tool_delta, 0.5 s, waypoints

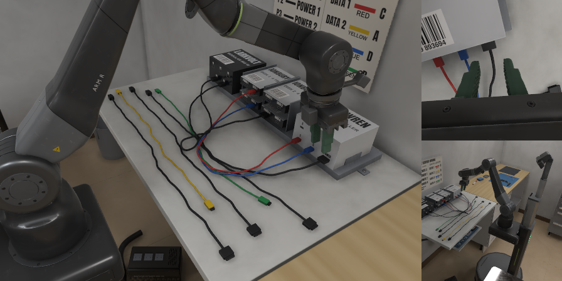R 263 473 635, 16 99 5, 34 0 -94, 32. Base. Camera 575, 0 59 80, 100 -1 0

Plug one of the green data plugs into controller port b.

R442515466493500540491 B500500500
